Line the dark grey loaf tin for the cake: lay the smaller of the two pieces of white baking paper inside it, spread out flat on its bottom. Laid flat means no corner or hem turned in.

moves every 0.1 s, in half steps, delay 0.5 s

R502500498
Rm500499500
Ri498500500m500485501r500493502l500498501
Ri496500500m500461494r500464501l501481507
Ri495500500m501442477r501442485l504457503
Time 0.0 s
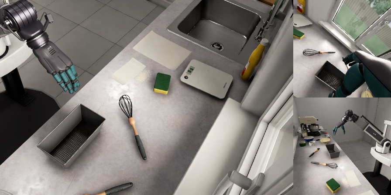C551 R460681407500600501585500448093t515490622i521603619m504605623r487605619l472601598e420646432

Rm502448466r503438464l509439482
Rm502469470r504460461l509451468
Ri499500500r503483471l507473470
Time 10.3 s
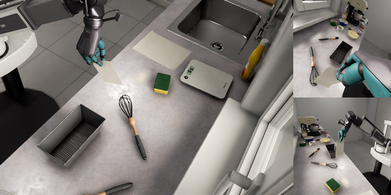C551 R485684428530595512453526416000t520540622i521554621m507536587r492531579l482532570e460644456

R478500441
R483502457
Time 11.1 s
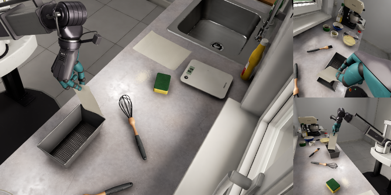C551 R473682399531594511450526418000t520540622i521554621m507536587r492531579l482532570e451641431

hold
hold
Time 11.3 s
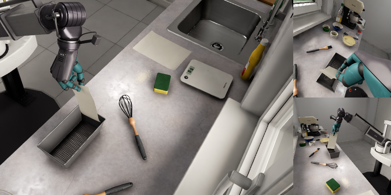C551 R473681399531594511449526418000t520540622i521554621m507536587r492531579l482532570e451641431

hold
hold
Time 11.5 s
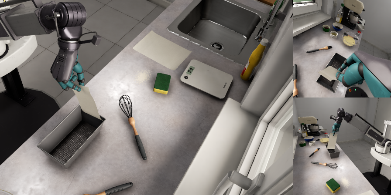C551 R473681399531594511449526418000t520540622i521554621m507536587r492531579l482532570e451641431

hold
hold
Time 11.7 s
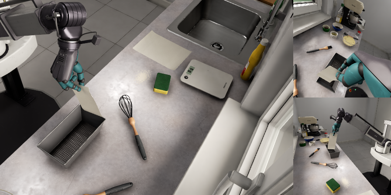C551 R473681399531594511449526418000t520540622i521554621m507536587r492531579l482532570e451641431

hold
hold
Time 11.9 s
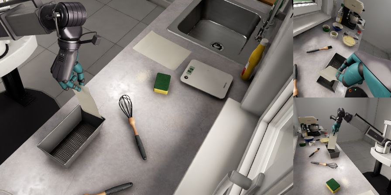C551 R473681399531594511449526418000t520540622i521554621m507536587r492531579l482532570e451641431

hold
hold
hold
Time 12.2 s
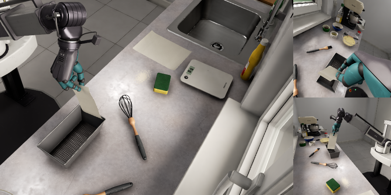C551 R473681399531594511449526418000t520540622i521554621m507536587r492531579l482532570e451641431

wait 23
R500530502507498510500
R498560504511494519500
R502574500513494521500
R504576496511494519500
R505578486509496515500
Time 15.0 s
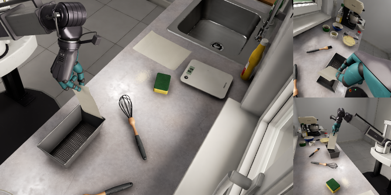C551 R473681399531594511449526418000t520540622i521554621m507536587r492531579l482532570e451641431

R505574478505498510500
R492566464502498504500
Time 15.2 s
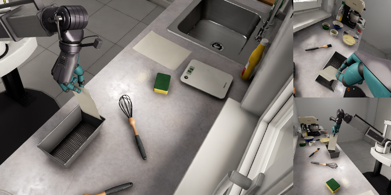C551 R472688400524596515449526418000t520540622i521554621m507536587r492531579l482532570e454646430

R477556451
R468548444498500502500
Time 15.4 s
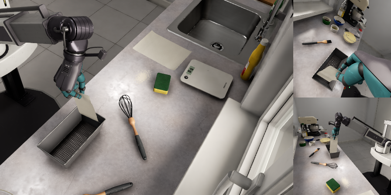C551 R472697400517597520449526418000t520540622i521554621m507536587r492531579l482532570e457652428

R468548444494500502500
R470550446494500502500
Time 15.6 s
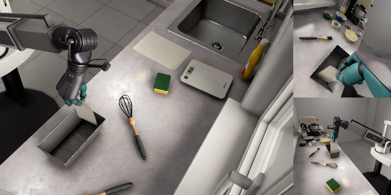C551 R473705398513597522449526418000t520540622i521554621m507536587r492531579l482532570e459659425

R473554450492500505500
R477558455488500507500
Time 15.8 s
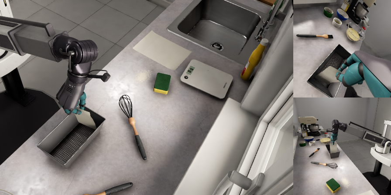C551 R470711392512597523449526418000t520540622i521554621m507536587r492531579l482532570e457665421

R482564463487500509500
R486562473485500509500
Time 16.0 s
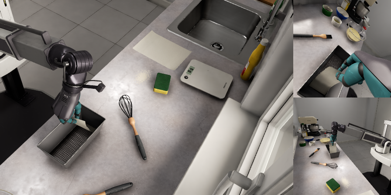C551 R466717386511597521449524417000t520540622i521554621m507536587r492531579l482532570e454669416

R491554481486500507500
R493542486488500505500
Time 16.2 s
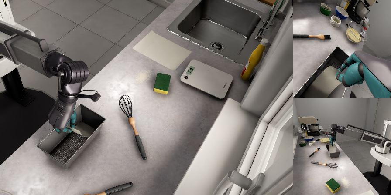C551 R464721382510597520449523417000t520540622i521554621m507536587r492531579l482532570e453672414

R495530490490500505500
R498516496
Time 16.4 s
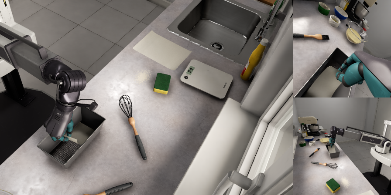C551 R461728377507598516449518416000t520540622i521554621m507536587r492531579l482532570e452678412

hold
hold
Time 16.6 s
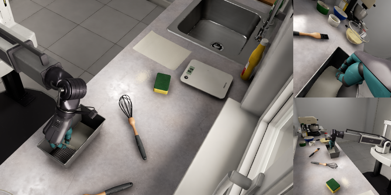C551 R460736374504599510448510415000t520540622i521554621m507536587r492531579l482532570e451688412

hold
hold
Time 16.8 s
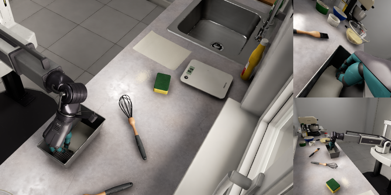C551 R459740373502600506448506415000t520540622i521554621m507536587r492531579l482532570e451692412

hold
hold
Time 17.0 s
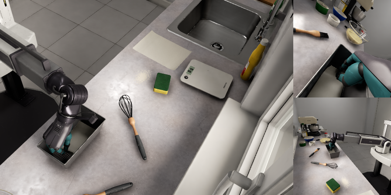C551 R459740373502600506448506415000t520540622i521554621m507536587r492531579l482532570e451693413

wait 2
Rt495497500i498501500
Rt494492500i494509501
Rt494488500i492514502
Rt498489500i495513502
Rt500493500
Ri500502500
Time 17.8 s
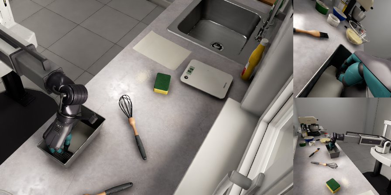C551 R459740373502600506448506415000t520540622i521554621m507536587r492531579l482532570e451693413

Rt501499500
hold
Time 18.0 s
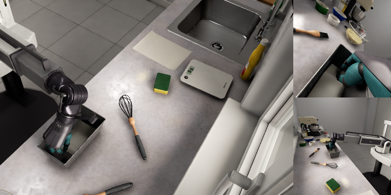C551 R459740373502600506448506415000t515536622i518559621m507536587r492531579l482532570e451693413

R502498498
hold
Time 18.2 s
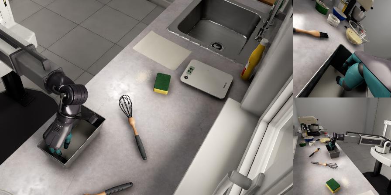C551 R459740373502600506448506415009t514529622i515567623m507536587r492531579l482532570e451693413

hold
R500500500
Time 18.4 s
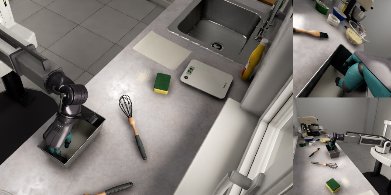C551 R459740373502600506448506415010t514527622i515568623m507536587r492531579l482532570e451693413

R500498500
R500488500
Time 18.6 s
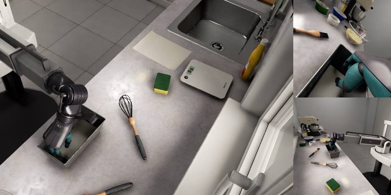C551 R459740373502600506448506415011t515527622i515568623m507536587r492531579l482532570e451693413

R500478498
R500466498
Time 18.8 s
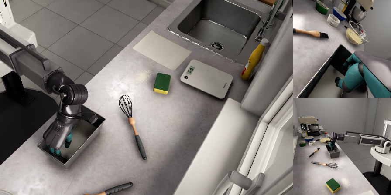C551 R459740373502600506448506415011t515527622i515568623m507536587r492531579l482532570e451693413

R500456498
R500438498
R500424498502500500500
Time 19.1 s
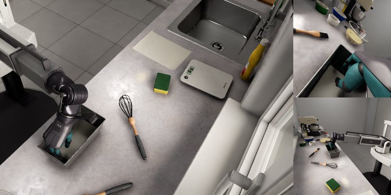C551 R459740373502600506448506415011t515527622i515568623m507536587r492531579l482532570e451692413

R502416500
R502416498504500498500
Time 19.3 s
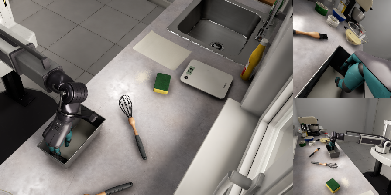C551 R459736373502600506448506415011t515527622i515568623m507536587r492531579l482532570e451688413

R500428498506500498500
R498444498506500498500
